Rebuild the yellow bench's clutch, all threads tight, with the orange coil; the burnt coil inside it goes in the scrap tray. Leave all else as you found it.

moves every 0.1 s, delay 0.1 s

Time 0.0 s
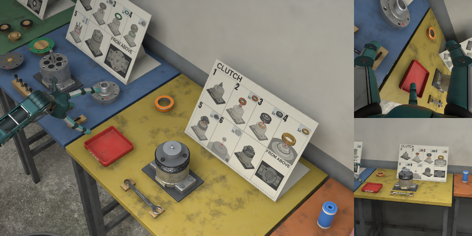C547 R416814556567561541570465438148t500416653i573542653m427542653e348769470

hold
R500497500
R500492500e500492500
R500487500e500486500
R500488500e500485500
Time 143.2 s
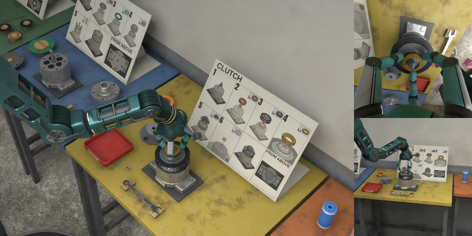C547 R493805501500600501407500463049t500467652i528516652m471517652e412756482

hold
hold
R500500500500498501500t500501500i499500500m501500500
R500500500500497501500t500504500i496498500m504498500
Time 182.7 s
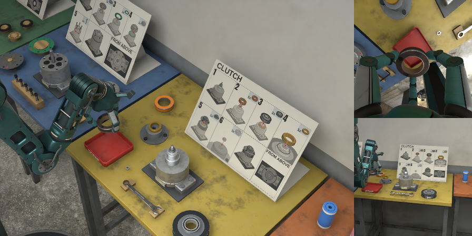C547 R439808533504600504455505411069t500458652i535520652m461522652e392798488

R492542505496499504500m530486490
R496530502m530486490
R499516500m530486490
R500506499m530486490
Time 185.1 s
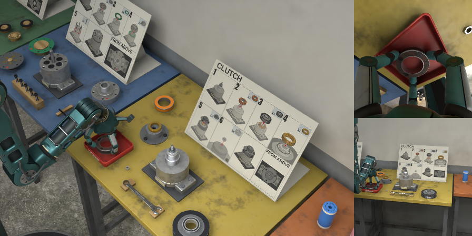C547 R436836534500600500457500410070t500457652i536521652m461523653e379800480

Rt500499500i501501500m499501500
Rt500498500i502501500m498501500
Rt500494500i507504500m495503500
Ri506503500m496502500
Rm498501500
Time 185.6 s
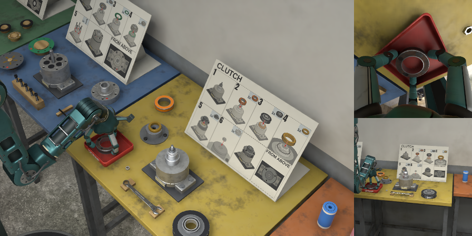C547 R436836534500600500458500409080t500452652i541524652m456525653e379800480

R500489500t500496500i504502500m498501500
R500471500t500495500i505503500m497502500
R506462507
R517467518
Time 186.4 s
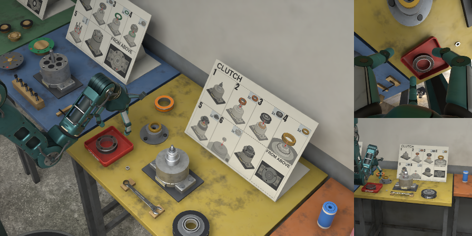C547 R448820547499600499458499409093t500445652i548528652m452528653e395796493

R539499540
R539500540
R539500541
R539500541
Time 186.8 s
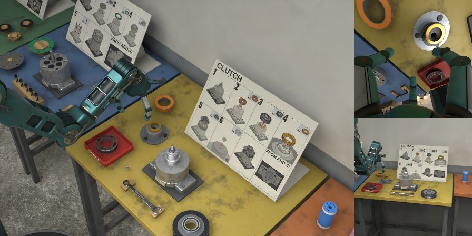C547 R465820564499600499459499409093t500445652i548528652m452528653e409786506

R537496539501499499500
R534488535
R529477531
R524467525
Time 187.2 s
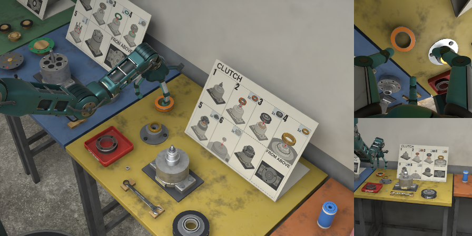C547 R480816579499600499460499409093t500445652i548528652m452528653e423770519

R518467518
R512477511
R506489505
R502496502
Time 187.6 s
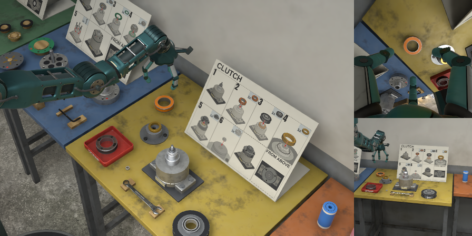C547 R487805586499600500460499409093t500445652i548528652m452528653e430754526

hold
hold
R500502500
R500507500e500508500
R500515500e500517500
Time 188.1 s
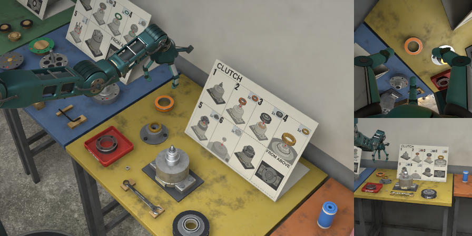C547 R487805586500600500460500409093t500445652i548528652m452528653e431753526

R500522499e500523500
R500527500e500523499
R500526500e500522499
R500522500e500521500
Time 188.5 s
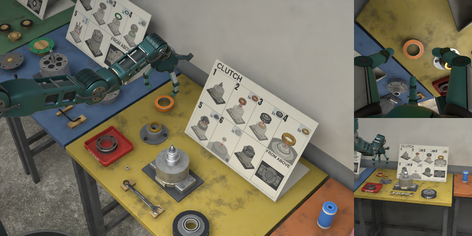C547 R487815586500600500460500409093t500445652i548528652m452528653e431761526

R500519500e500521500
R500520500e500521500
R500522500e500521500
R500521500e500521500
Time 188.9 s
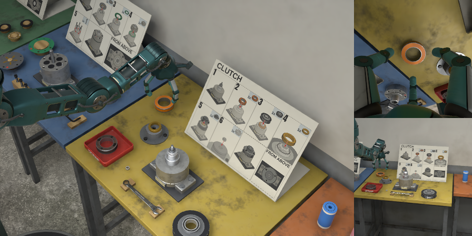C547 R487824586500600500460500409093t500445652i548528652m452528653e431770526

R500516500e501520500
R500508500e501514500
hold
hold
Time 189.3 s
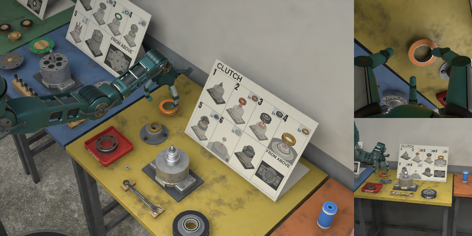C547 R487830586500600500460500409093t500445652i548528652m452528653e431778526

hold
hold
R508503489t500502500i499499500m501500500
R515505478t500501500
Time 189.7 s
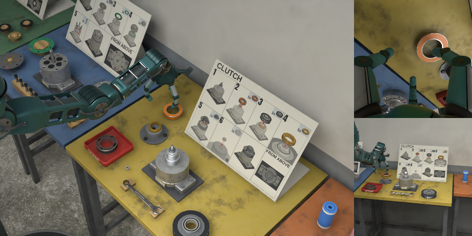C547 R487830586500600500460500408093t500445652i548528652m452528653e431778526

R517507475t500510500i488493500m512493499
R514509479t500502500i498499500m502499500
R508515487t500507500i492495500m508495500
R503518496t500498500i502501500m498501500
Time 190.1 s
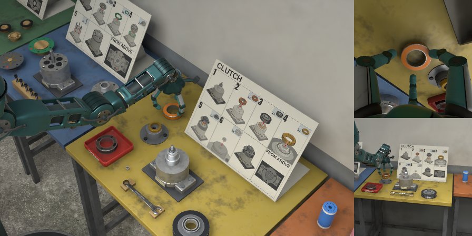C547 R494833576500600500459500409081t500451652i542524652m458524652e433780521

R500513500t500499500
Ri502501500m497502500
Ri502501500
Ri501500500
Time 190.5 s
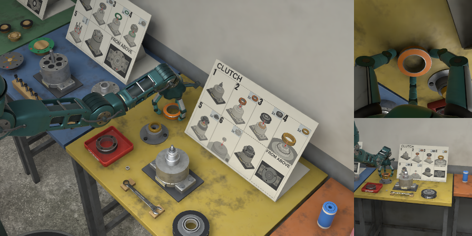C547 R494837576500600500460500409083t500450652i543525652m457525652e434780520

Rt500503500i497499500m503499500
Rt500505500i496497500m504497500
hold
Rt500505500i500500501m504497500
Rt500505500i501500500m504497500
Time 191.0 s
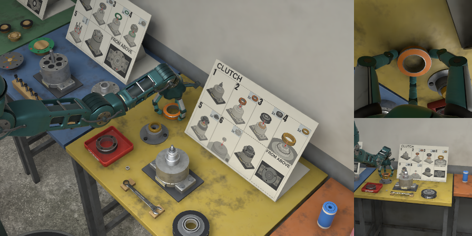C547 R494837576500600500460500409076t500454652i542524652m460523652e434781520

Rt500505500m504497500
Rt500500501m504497500
Rt500499500m504497500
Rt500508498i489494498m510494497
Rt500518495i478487495m520488493
Rt500524493i470483491m528484489
Rm527484489
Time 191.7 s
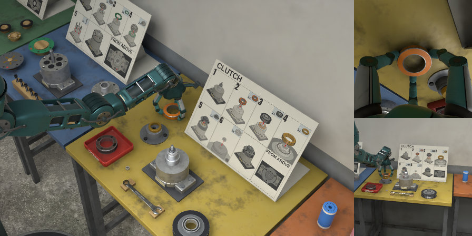C547 R493837576500600500460500409069t500459652i541524652m465520652e434781520

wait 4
R501499500
hold
hold
hold
R500497500
R500491500e500493500
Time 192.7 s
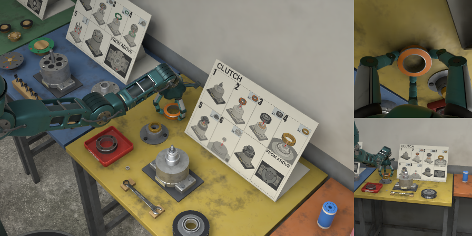C547 R494837576500600500460500409068t500459652i541523652m466520652e434780520

R500483500e500485500
R500475500e500480500
R499472499e500480500
R499474500e500479500
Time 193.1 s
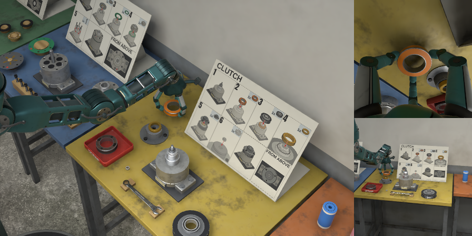C547 R494832576500600500460500409068t500459652i541523652m466520652e434775521

R500477500e500479500
R500479500e500480500
R500479500e500480500
R500479500e500480500
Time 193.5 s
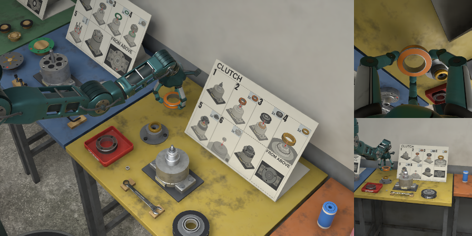C547 R494822576500600500460500409068t500459652i541523652m466520652e434767521

R500481500e500481500
R500481499e500482500
R500484499e499482500
Re499486500
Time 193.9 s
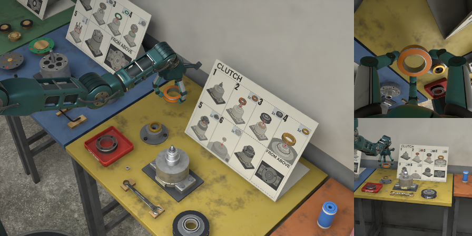C547 R494814576500600500460500409068t500459652i541523652m466520652e434759521

R499498500
hold
hold
hold
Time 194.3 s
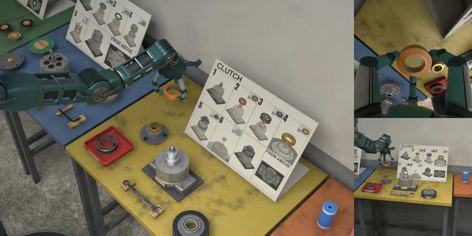C547 R494812576500600500460500409068t500459652i541523652m466520652e434755520

R500480486500501500500
R500462472500503500500
R500456462500504499500
R499462460500504500500
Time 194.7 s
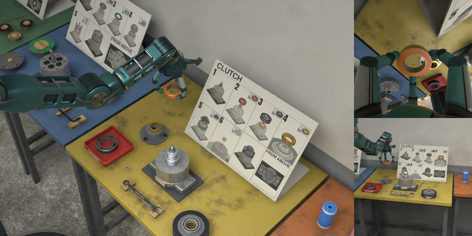C547 R494805571500600500458500409068t500459652i541523652m466520652e433759517

R500473456500504501500
R500483452499504501500
R500493448499504500500
R500499445499504500500
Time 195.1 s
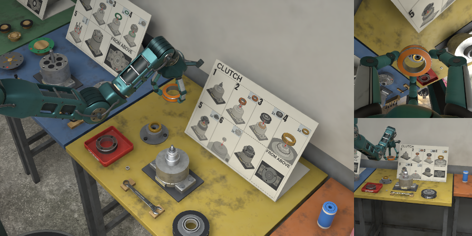C547 R494793553500600501453501412068t500459652i541523652m466520652e434766509

R500501443500504501500
R500501443500504501500
R500501443499504500500
R500501444499504500500
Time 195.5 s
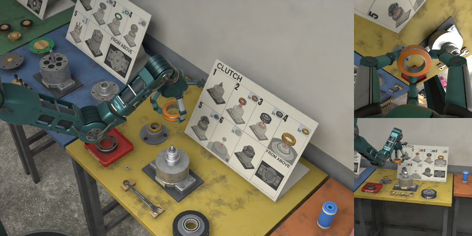C547 R494794530501600501447501415068t500459652i541523652m466520652e433773496

R500500445500504501500
R500500447500504501500
R500500461499503500500
R499500478
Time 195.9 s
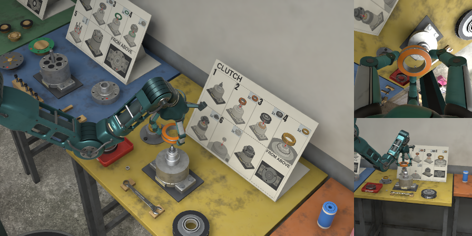C547 R494794507500600501443501418068t500459652i541523652m466520652e432777484

R499499492i471485491
Ri471485491
Ri471485491
R500499500i471485491
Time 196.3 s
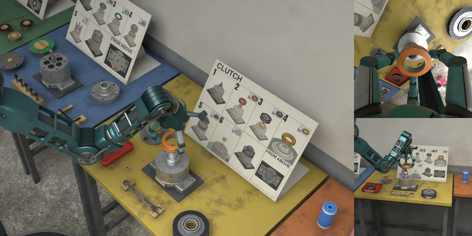C547 R493795501500600500442500419068t500459652i541523652m466520652e431778481

Ri471485491
Ri471485491
Ri471485491
R499499500i471485491
R499499500i471485491
Ri471485491
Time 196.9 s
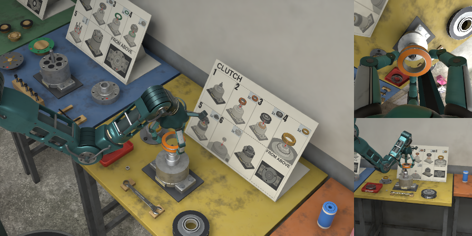C547 R493795501500600500442500419068t500459652i541523652m466520652e431778481

Ri471485491
Ri471485491
R499501501i471485491
R498505503i471485491
R497510503i471485491
R498514502i471485491
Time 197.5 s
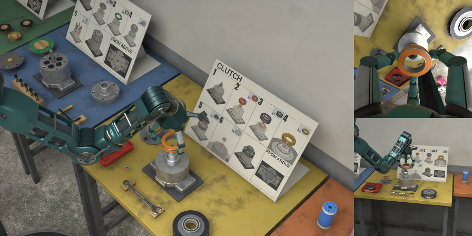C547 R493796501500600500441500419068t500459652i541523652m466520652e430779481

R499517500i471485491
R500518500i471485491
R500518500i471485491
R499518500i471485491
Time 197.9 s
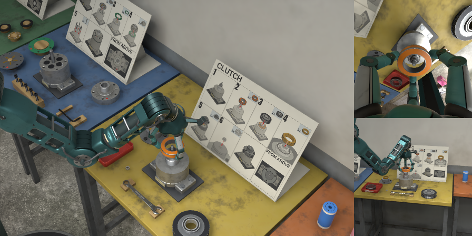C547 R493803502500600500441500419068t500459652i541523652m466520652e427782481

R499517500i471485491
R500516500i471485491
R500514500i471485491
R500512500i471485491
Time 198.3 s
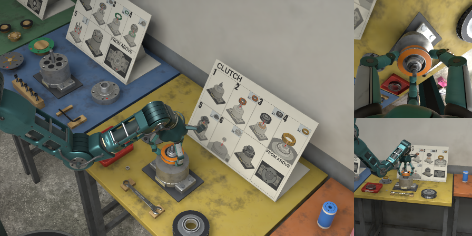C547 R493811502500600500441500419068t500459652i541523652m466520652e424784481

R500510500i471485491
R500508500i471485491
R500506500i471485491
Ri471485491
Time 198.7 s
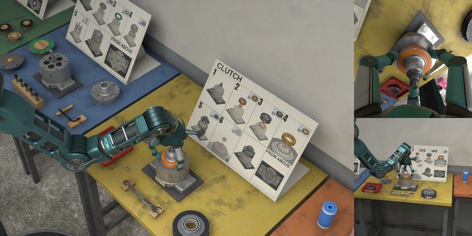C547 R493816502500600500442500419068t500459652i541523652m466520652e422785481

Ri470485491
Ri470485491
Ri470485491
Rt500511497i484492497m514492496
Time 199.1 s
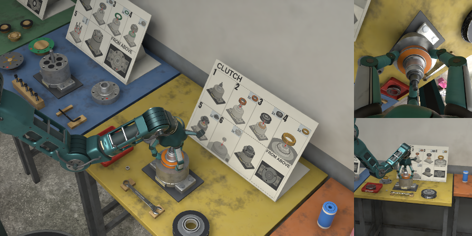C547 R493816502501600500442500419068t500459652i541523652m466520652e422785481

R500501500500499500500t500501500i500500501m501500500
Rt500499500i501500500m499500500
Rt500499500i501501500m499501500
Rt500498500i501501500m499501500
Rt500498500i502501500m498501500
Rt500490500i507504500m490506500
Ri509505500m487507500
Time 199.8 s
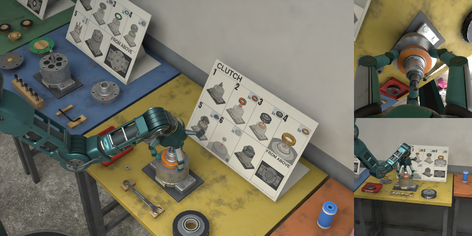C547 R493816502501600500442500418074t500456652i543525652m464521652e422785481

Ri509505500m487508500
Ri507504499m490506500
R500490500500499500500t500496500i505503499m493504500
R500471500500498500500t500490500i507504500m494503500
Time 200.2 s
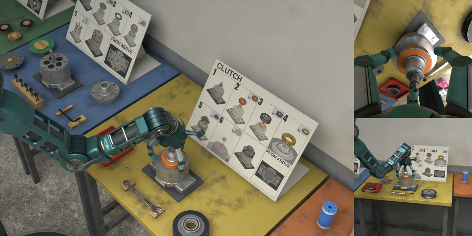C547 R493817502500600500442500418097t500447652i552530652m451528652e422785481

R500457500500497500500t500485500i510506500m492505500
R500454499t500483500i513507500m489507500
R503460491500498501500t500486500i510506500m490506500
R506473477500497501500t500492500i504502500
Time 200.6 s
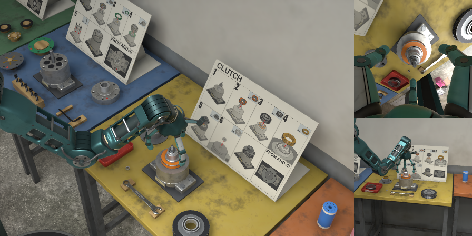C547 R493801502501600500445500417121t500432652i562536652m442534652e428781481

R510485463500497500500i499500500
R513494452500497500500
R515498447500497500500
R515500446500497501500
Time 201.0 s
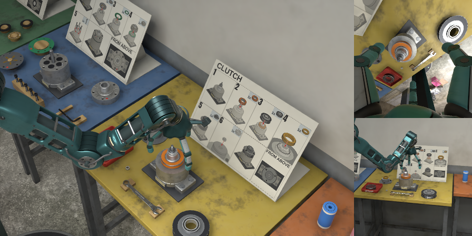C547 R496794488501600500448500414134t500424652i566538652m435537652e434776474

R515501448500498500500
R514504450500498500500
R512512455500497500500
R510524462500497500500
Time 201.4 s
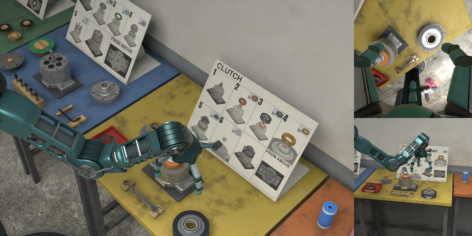C547 R502794466500600500452500412134t500424652i565538652m435537652e438770462

R508536470500497499500
R507545476499497499500
R505549482
R504549488500499500500
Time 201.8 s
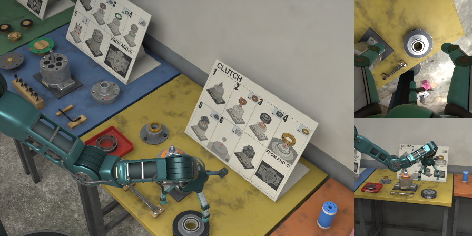C547 R506808452500600501456500410134t500424652i565538652m435537652e437768455

R502540493
R501525497
R500512500499500499500
hold
